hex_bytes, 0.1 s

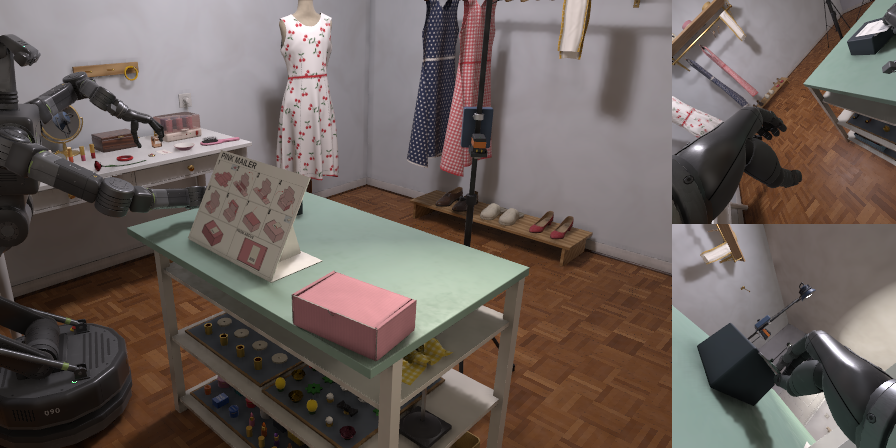R -265 635 1837, 89 45 -9, 46 -85 25, 1, tips 15 38 125, 21 56 126, 4 51 126, -13 51 121, -28 53 110. L -716 512 2129, 20 98 8, -91 21 -37, 67, tips 15 -6 125, 21 -88 125, 4 -88 125, -13 -89 122, -27 -89 109. Base. Camera 1516, 0 37 93, 100 0 0

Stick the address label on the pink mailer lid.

800800800800800800FFF8068387EB7FB7DE7F17FF7EF7F98008008008008008008008008008008008004CB800800800800800800800800800800800800800800800800800800
